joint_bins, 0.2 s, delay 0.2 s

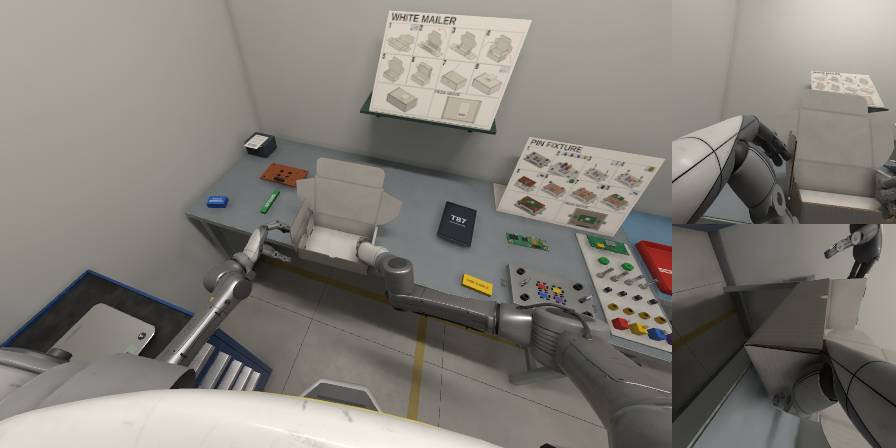R joints 36 31 -81 88 -26 -39 24, 620 -39 830, 75 -22 -63, 25 97 -4, 5, tips 18 46 134, 24 67 134, 6 68 134, -11 68 131. L joints -11 27 -14 111 48 -9 17, 555 246 920, 54 -66 -52, -81 -24 -53, 81, tips 8 20 129, 24 -77 136, 6 -77 135, -12 -78 132. Torso joints 857. Base. Head 10 50. Camera 129 13 1551, 63 11 -77, 17 -99 0

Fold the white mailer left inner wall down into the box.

128 128 128 128 128 128 128 0 128 128 128 128 128 128 128 128 128 128 128 128 133 104 136 127 101 109 114 208 128 129 128 129 126 128 128 128 128 128 128 128 128 128 128 128 128 128
